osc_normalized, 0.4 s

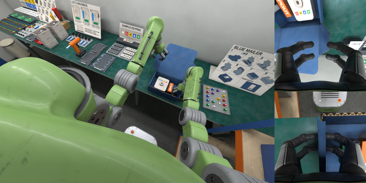R 533 -124 13, -29 0 -96, -2 100 0, 16, tips 18 -16 130, 18 16 131, -18 17 131, -18 -16 130. L 656 144 237, 32 -16 -93, 15 98 -11, 30, tips 19 23 130, 18 -23 130, -18 -23 130, -18 23 130. Base. Camera 91 29 724, 42 22 -88, 46 -89 0

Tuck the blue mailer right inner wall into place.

[0.002, 0.003, 0.000, 0.000, 0.000, 0.000, 0.74, 0.000, 0.000, 0.000, 0.000, 0.000, 0.000, 0.000, 0.000, 0.000, 0.000, 0.000, 0.000, 0.083, 0.146, -0.156, -0.177, -0.006, -0.249, 0.53, 0.000, 0.000, 0.000, 0.000, 0.000, 0.000, 0.000, 0.000, 0.000, 0.000, 0.000, 0.000, 0.000, 0.000, 0.000]
